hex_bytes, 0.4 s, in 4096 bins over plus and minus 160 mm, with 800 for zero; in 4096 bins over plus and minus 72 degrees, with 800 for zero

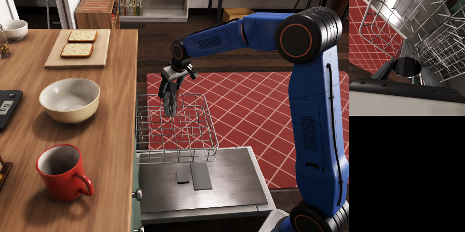R 2 749 1072, -22 94 26, -77 0 -64, 85. Camera 1398, 2 64 77, 100 -4 0

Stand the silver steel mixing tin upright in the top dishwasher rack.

8237FB854800800800699
